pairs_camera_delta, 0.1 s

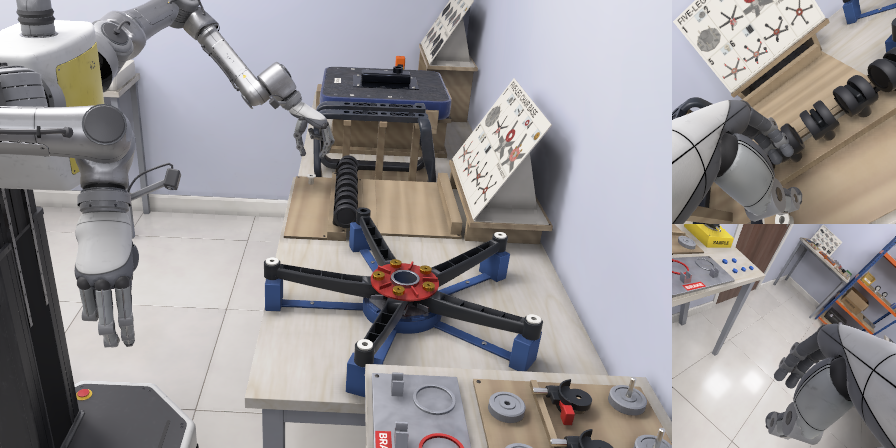R -280 131 873, -4 89 46, 15 46 -88, 38, tips 14 24 134, 26 77 136, 7 78 135, -11 44 71. L -68 -208 1920, -4 89 45, -100 -5 1, 38, tips 14 -24 134, 26 -78 135, 7 -78 136, -11 -43 71. Base. Camera 1620, 4 -89 -46

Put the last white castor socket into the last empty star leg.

R: grip=-1 thumb thumb_x=+0 thumb_y=+0 thumb_z=+0 ring ring_x=+0 ring_y=+0 ring_z=+0 | L: position x=-2 y=-17 z=+46 rotation rx=+0.2 ry=-0.1 rz=-0.1 grip=+1 thumb thumb_x=+0 thumb_y=-1 thumb_z=+0 index index_x=+0 index_y=+0 index_z=+0 middle middle_x=+0 middle_y=+0 middle_z=+0 ring ring_x=+0 ring_y=+0 ring_z=-1 | base forward=+0 left=+0 turn_left=+0.0
